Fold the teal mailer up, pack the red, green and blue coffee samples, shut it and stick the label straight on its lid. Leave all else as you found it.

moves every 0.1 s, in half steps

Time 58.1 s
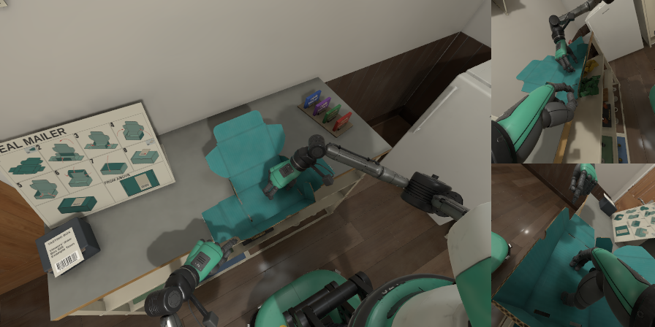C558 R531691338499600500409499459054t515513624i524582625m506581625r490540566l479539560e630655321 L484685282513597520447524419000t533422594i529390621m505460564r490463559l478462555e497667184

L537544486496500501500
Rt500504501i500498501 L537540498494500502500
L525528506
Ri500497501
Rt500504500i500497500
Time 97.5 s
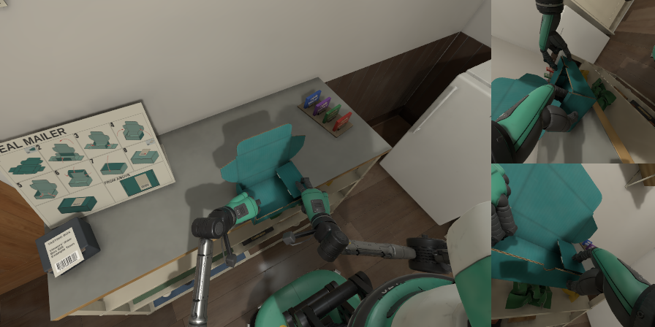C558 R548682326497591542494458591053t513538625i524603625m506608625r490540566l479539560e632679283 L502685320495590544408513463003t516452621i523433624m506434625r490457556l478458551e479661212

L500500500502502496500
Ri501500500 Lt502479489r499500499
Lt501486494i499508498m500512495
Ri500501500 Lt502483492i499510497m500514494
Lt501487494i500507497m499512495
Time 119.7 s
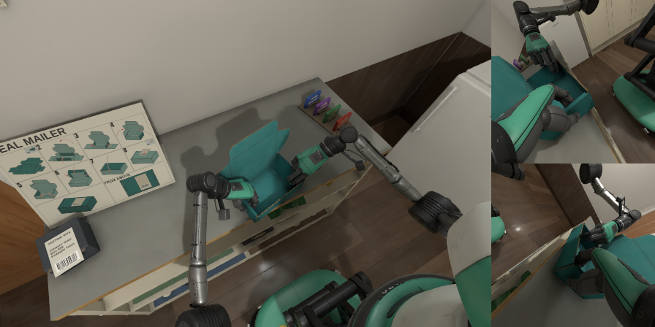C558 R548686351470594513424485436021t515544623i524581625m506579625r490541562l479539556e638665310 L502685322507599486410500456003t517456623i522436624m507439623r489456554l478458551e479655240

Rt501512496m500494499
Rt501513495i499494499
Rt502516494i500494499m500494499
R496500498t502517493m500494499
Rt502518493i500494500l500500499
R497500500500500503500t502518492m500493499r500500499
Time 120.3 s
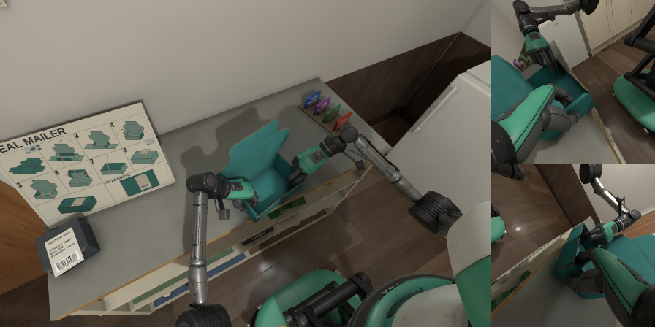C558 R548686351470594513424485436016t515546624i524578625m506576625r490541560l479540555e638665310 L502685322507599486410500456003t517456623i522436624m507439623r489456554l478458551e479655240

R497500500498498504500t502519491i499493499m500493498
R497500500t502520491i499492499m500492498r500501499
R498500501497498502500t502521490m500491498
R500500500497498502500t502522490i500491499r500501499l500501499
R501500502498498504500t503522489m499490497
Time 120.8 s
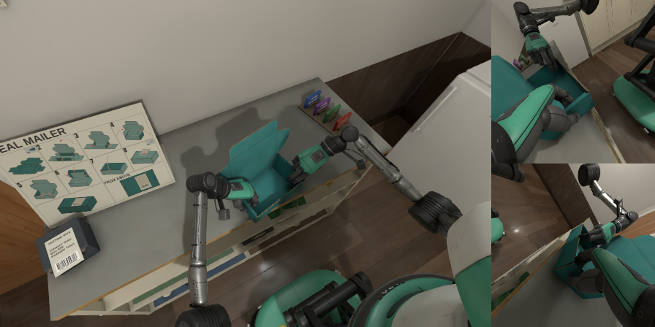C558 R548686352467594511426482436015t515547623i523578625m507577625r490542559l478541554e638665310 L502685322507599486410500456003t517456623i522436624m507439623r489456554l478458551e479655240

R501500502498498504500t503523489i499490498m499489497r500500499
R501500502495496504500
R501498502495496504500t503524488i499488498m500487497r500500499l501500499
R502498503t503525487i499487498m500487496
R504500502498498504500
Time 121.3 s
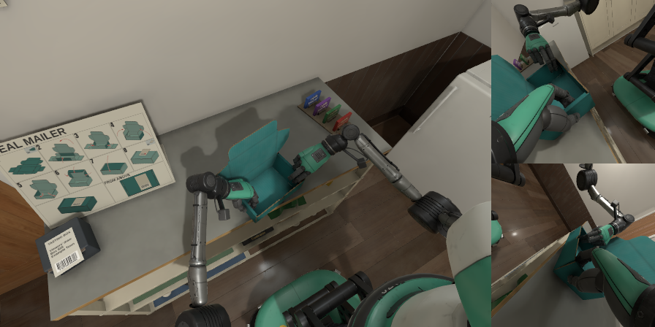C558 R549685352464593509428478434014t516549623i523578625m506577625r490542558l479541552e638665310 L502685322507599486410500456003t517456623i522436624m507439623r489456554l478458551e479655240

R504500502t503526486i499485497m500485495r499501499
R504500502497498502500
R504500505497498502500t503527485i499483497m499484495l500500499
R504500505
hold
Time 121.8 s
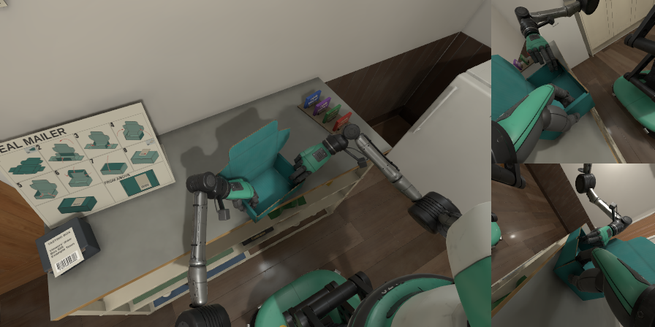C558 R549686352462592506429475434013t515550623i523579625m506577625r490543557l478541551e638666310 L502685322507599486410500456003t517456623i522436624m507439623r489456555l478458551e479655240

R502498503498500501500
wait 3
Rt503525486m500483494r500500499l500501500
hold
hold
R504498505
R507498505
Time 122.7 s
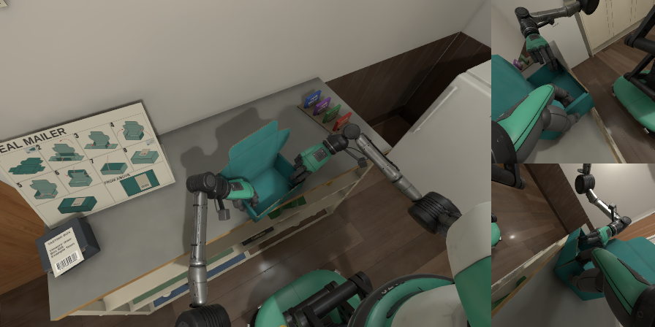C558 R549686352462592506429475434013t515550623i523579625m506577625r490543556l478542551e638666310 L502685322507599486410500456003t517456623i522436624m507439623r489456555l478458551e479655240

R508498507
R509498508
R509496508
R509496508t502524487m500482494 Lt499473485m499512495
R510498510
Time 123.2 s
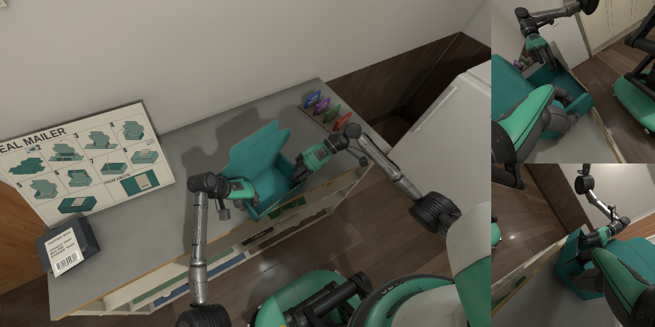C558 R550685352461592506429474434013t515551622i523580626m506578625r490543556l478542551e638665310 L502685322507599486410500456004t517455623i522435624m507438623r489456555l478458551e479655240

R510498510
R510498510t502522488i499481496
R510498510
R512498511
R512498511
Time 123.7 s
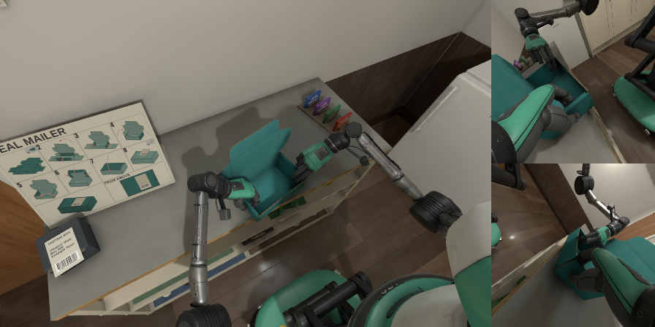C558 R551685353461592505430474434013t515552622i523581625m506579625r490543556l478542551e638665310 L503685322507599486410501456004t517455623i522435624m507438623r489456555l478458551e479655240

Rt502520489m500480494
hold
Lt500474487i500514496
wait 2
R510498510498500501500
R510500510498500504500
R510500510495500507500t502519490m499479493
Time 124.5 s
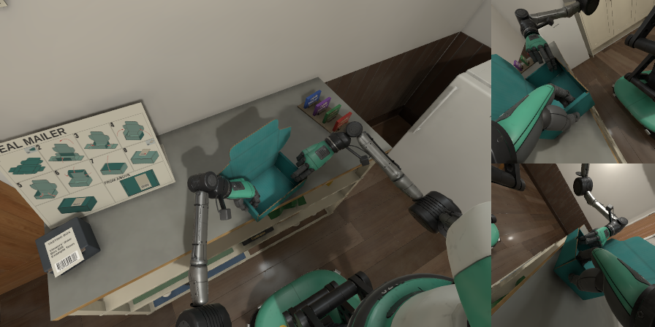C558 R551685353459591504430472434013t515552622i524581625m507579626r490543556l478542551e638665310 L503685322507599486410501456004t517454623i523434624m507437623r489456555l478458551e479655240

R509502508493500508500
R509500508492500509500
R509500508492500512500
R509500508492502512500
R509502508492502512500t502518491
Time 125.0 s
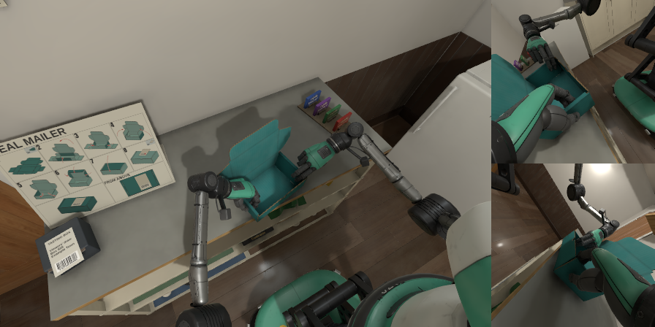C558 R551685353452588498433462437012t515553622i524580625m506579626r490543556l478542551e638666309 L503685322507599486410501456004t517454623i523434624m507437623r489456555l478458551e479655240

R509500508492500509500
R508500507492500509500
R508500507493500508500t503516492
R508500507495500507500
R506498508497500505500
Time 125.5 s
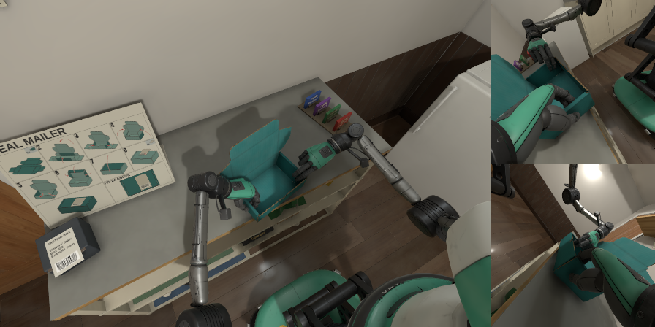C558 R551686353447585494435455439011t515553622i524578625m506578626r490543556l478542551e637667308 L503685322507599486410501456004t517454623i523434624m507437623r489456555l478458551e479655240

hold
hold
R507496505
hold
hold
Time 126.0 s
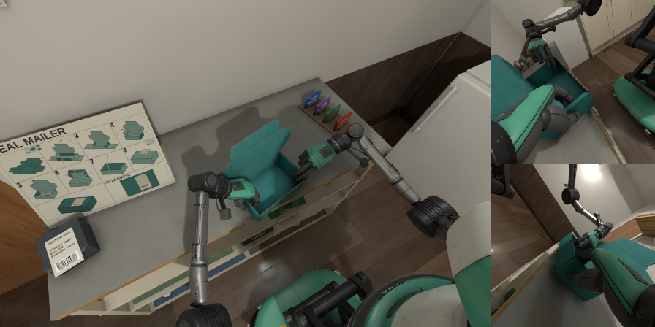C558 R551686353447584494435455439010t515553622i524578625m506578626r490543556l478542551e637667308 L503685322507599486410501456004t517454623i523434624m507437623r489456555l478458551e479655240

hold
R507494505503500495500
R505492506510500487500
R504490505515500480500
R504492505518500478500 Lt500475487i498515495
R504492505520500477500
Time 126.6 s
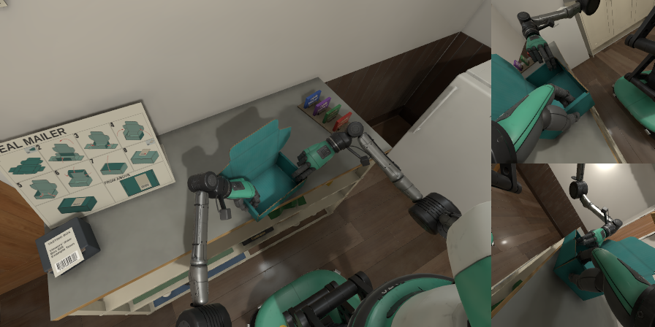C558 R551685353457590502431469435010t515553622i524578625m506577625r490543556l478542551e638666310 L503685322507599486410501456004t517454623i523434624m507437623r489456555l478458551e479655240

R504492505518500475500
R504492505517500479500t502517491
R505494506513502484500
R508498507505502493500
R509500508497500502500
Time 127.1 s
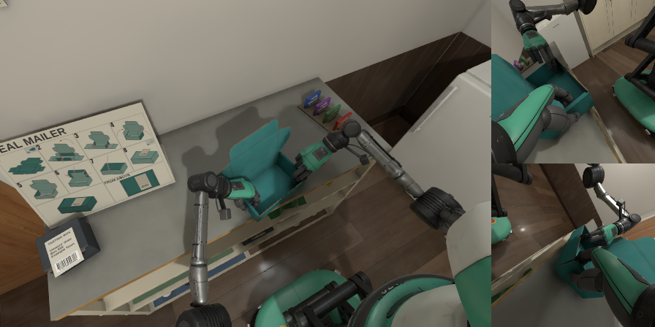C558 R551683353470595513428487432010t516553622i524578625m506576625r490543556l478542551e639663312 L503685322508599486410501456004t518454623i523434624m507437623r489456555l478458551e479655240

R510502510492500509500
R510502510492500512500
R510504510490502513500
R510502510490502513500
R510502510488502514500
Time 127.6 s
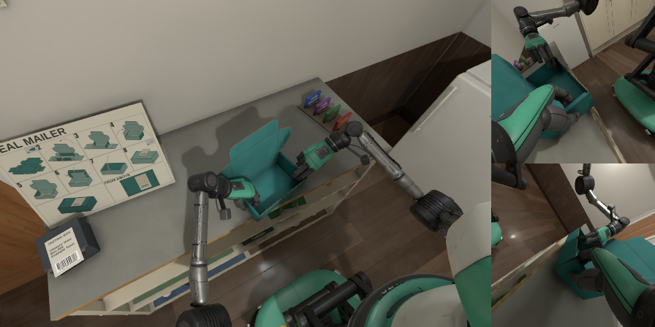C558 R551684353461592505430474434009t516553622i524577625m506577625r490543556l478542551e639665310 L503685322508599486410501456004t518454623i523434624m507437623r489456555l478458551e479655240

R510502510488500514500t502515492
R510502510490500513500i499483496m499481493
R510502510492500512500
R510500510490502510500
R510500510493502508500
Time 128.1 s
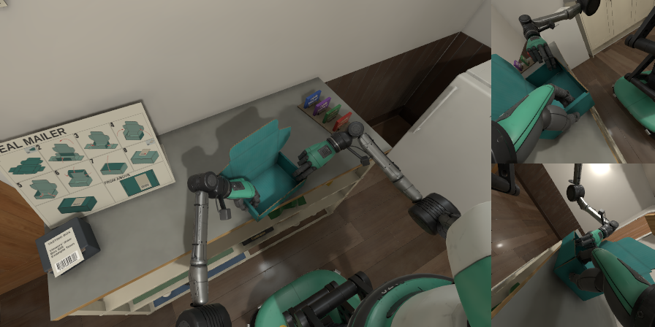C558 R551685354452587498433461437007t515554621i524577625m506577625r490543556l478542551e638666309 L503685322508599486410501456004t518454623i523434624m507437623r489456555l478458551e479655240

R509498508497500505500
hold
hold
hold
R508494507502498493500 L492510493
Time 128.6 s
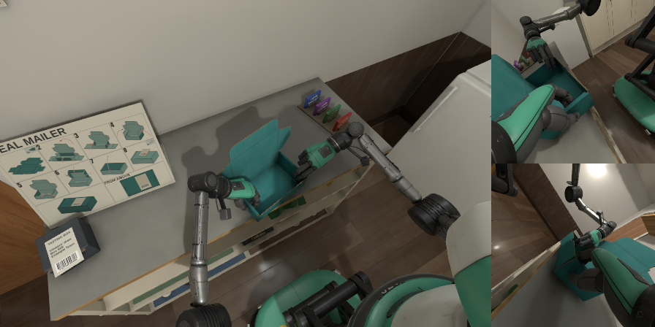C558 R551685354451587497434460437007t515554621i524576625m506577625r490543556l478542551e638666309 L503685322508599486410501456003t518454623i523434624m507437623r489456555l478458551e479655240

R505492506507496484500 L492504496
R504490502508502478500 L488502502
R503492498507512477500 L485502510497498500500t500477487i499516494m499514493
R504494492506520475500 L481504515
R502494490506522472500 L480504516
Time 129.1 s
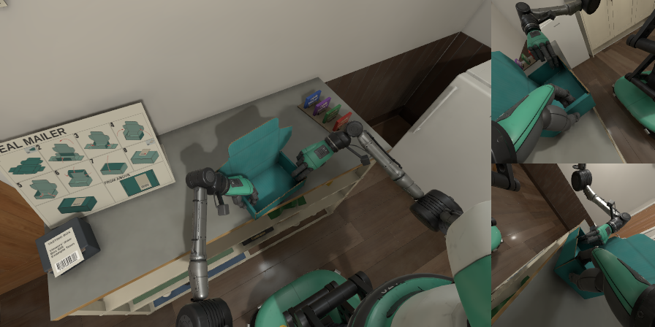C558 R551684352469595505423478440007t515554621i524575624m506575624r490543556l478542551e639664311 L501685325508599485410500456004t517455623i524435624m507438623r489456556l478458551e480654243

R501496492507524471500e503498500 L480506516
R499496493507524471500 L480506516499496498500
R501498492506520475500t503517491 L478506517t500474487i498513496m499513495
R502500496503516478500m500484495 L480508516499494498500
R504504502496510483500 L484512512t501472486i498511496
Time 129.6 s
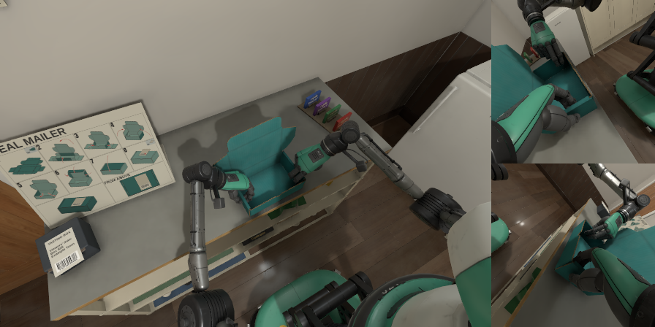C558 R551683350491599513412498453007t515552622i524574624m506574623r490543556l478542551e638664312 L498684329507599485410500456004t517457624i524438623m506438624r489456556l478458551e480651247

R504508505490504488500t504518491 L487516506
R505512506483502488500 L488516502
R503514507480500488500 Lt503471485m499512494
R503516507479500486500
R503516507479500486500m500485496 Lt503468482i499508498m499511495
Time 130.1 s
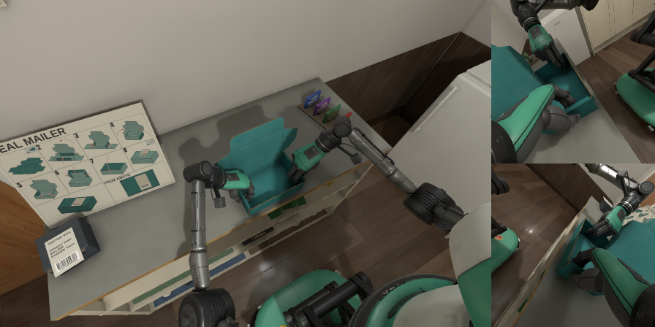C558 R551685350499600499411499454007t515552622i524574624m505574623r490543556l478542551e633661315 L499685329506599486410499456004t517457624i523438623m506439624r489455557l478458551e481651248

R503516507479500486500t504519490i498487497
R503516507480500488500
R502518506482502487500
R502520506484502487500t504521490i499486497m500484495
hold
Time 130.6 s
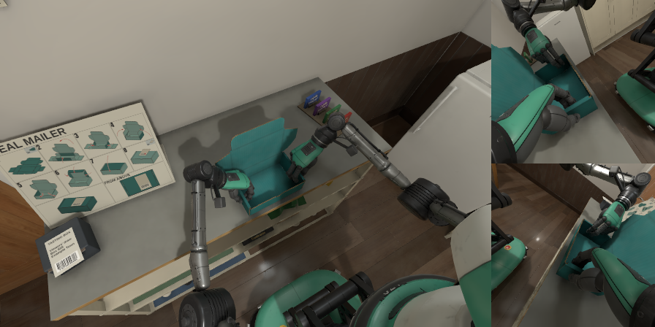C558 R551684351504599488411498454007t515552623i523573624m506574624r489542554l478542551e628659318 L499684329506599486410499456004t517457624i523438624m506438624r489455557l478458551e481651248

R504522505493500491500t504528484i499488498m500486496
hold
hold
hold
R504514502499500498500 L489516499
R504508502505500506500 L490514500
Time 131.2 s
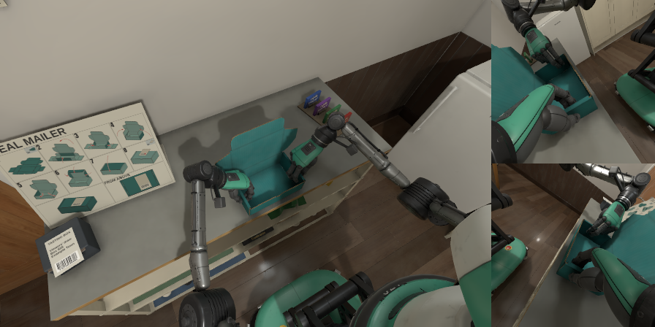C558 R551684351503599488411497454006t515553622i523574625m506575624r490542555l478542551e629659318 L499684329506599486410499456004t517457624i523438624m506438624r489455557l478458551e481651248

R506504501508498514500 L492514499
R506502501509498521500
R506502501507498528500t504526486i499485497m500484496 L493514498
R506506501505500529500
R504506502502500524500
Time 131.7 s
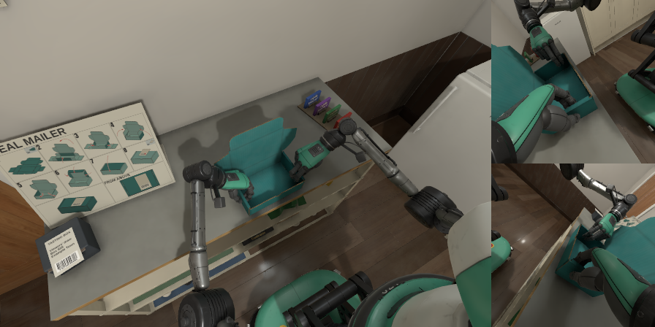C558 R552684351483598495414482453003t515556622i523574625m506574625r490543556l478542551e635664312 L498685329506599486410499456004t517457624i523438624m506439624r489455557l478458551e481651248

R503506500498500520500i499484496m500482493
hold
R500504500499500506500
hold
hold
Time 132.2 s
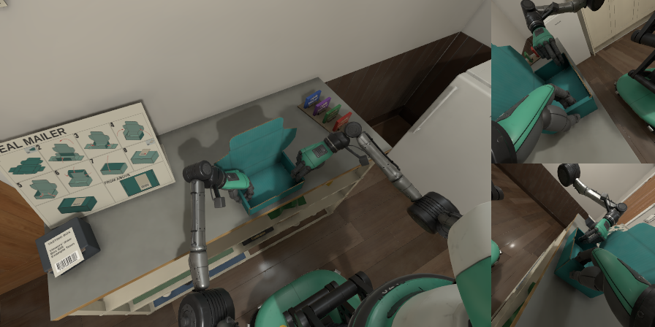C558 R552685351473596494416473453003t515557621i524574625m507575626r490543556l478542551e637666310 L498685329507599486410499456004t517457624i523438624m506439624r489455557l478458551e481651248

hold
R498502501502500490500
R498500501502500480500
R496500501502500473500t504523486i498483496
R495502504498500468500
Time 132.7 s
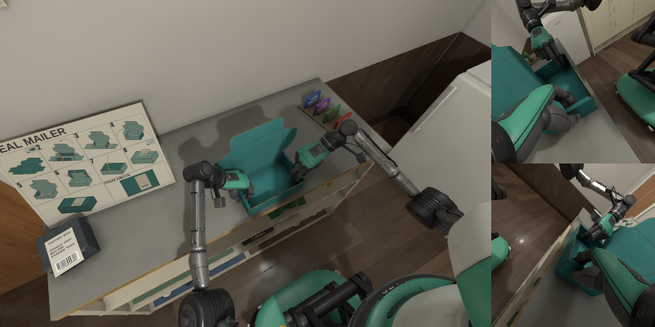C558 R552685351486599495413485453003t515556622i524574625m507574625r490543556l478542551e635664313 L498685329507599486410499456004t517457624i523438624m506439624r489455557l478458551e481651248

R495506504492500468500
R495512504489500470500
R497516505486500476500
R498522504488498482500
R501524504492500486500
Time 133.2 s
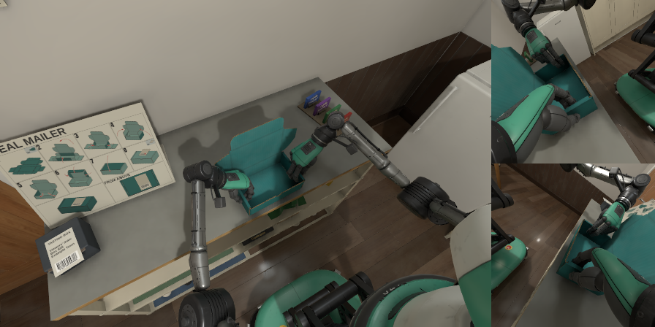C558 R551685351504599487412497452004t515554622i523573625m507573624r489542555l478542551e628658318 L499684329506599486410499455004t517457624i523438624m506439624r489455557l478458551e481651248

Rt504527484i499486497m499485495 L493514501498496497500
hold
hold
R501526502496500488500
R500526503498498484500
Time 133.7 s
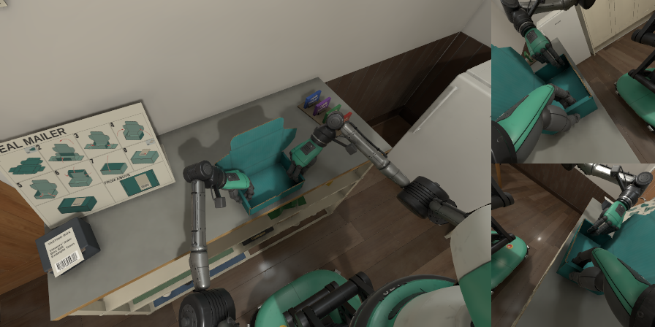C558 R551685351506599489412500452004t515555622i523573625m506573624r489542555l478542551e628658319 L499684329506599486410499455004t517457624i523438624m506439624r489455557l478458551e481651248

R498528501498498481500
R498528501499498480500
R498530501499498480500
R500530503498498481500
R500530503498500484500
